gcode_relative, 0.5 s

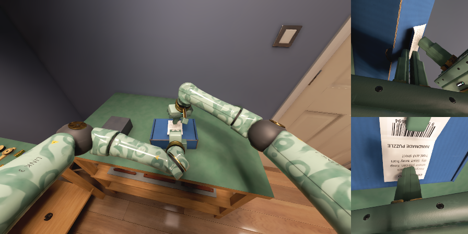R 609 -8 98, 18 25 -95, -33 93 18, 0. L 526 -10 98, 91 -2 -42, 42 -1 91, 4. Base. Camera 165 -2 541, 74 -2 -68, -2 -100 0

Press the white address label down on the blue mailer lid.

T1 G91 G1 X-0.1 Y0.6 Z-1.5 A0.0 B0.0 C0.0 S0.3
T2 G91 G1 X-13.1 Y0.4 Z6.8 A0.2 B4.9 C0.0 S14.0
